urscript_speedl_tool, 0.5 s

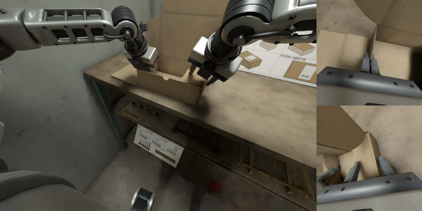R 140 204 341, 3 82 56, 82 30 -48, 56. L -34 244 454, 25 86 45, 87 1 -50, 3. Base. Head 20 45. Camera 279, 0 70 71, 100 0 0

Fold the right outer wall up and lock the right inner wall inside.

speedl(in_tool([-0.017, 0.031, 0.068, -0.43, 0.00, -0.25]), a=5) # right
rq_move(209) # right
speedl(in_tool([0.000, 0.000, 0.000, 0.00, 0.00, 0.00]), a=5) # left
rq_move(255) # left
set_base([0.000, 0.000, 0.000])
set_head([0.00, 0.00])
